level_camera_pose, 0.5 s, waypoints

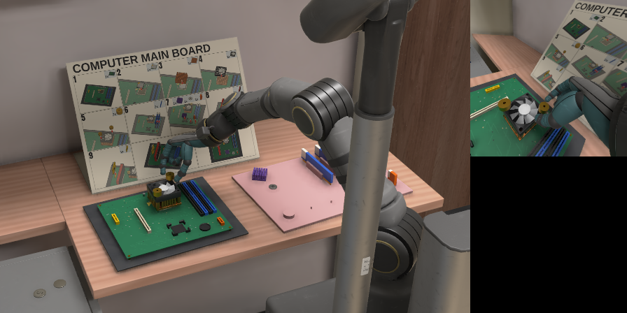R -130 890 1373, -34 87 -36, -73 0 69, 19, tips 13 18 104, 13 61 106, 5 37 62. Base. Camera 1831, 1 52 85, 100 -1 0
R468722593466587464427500569019t500500500i500500500m500500500 B500500500

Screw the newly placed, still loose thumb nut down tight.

R467722594466587464427500569005t500508500i500489500m500500499
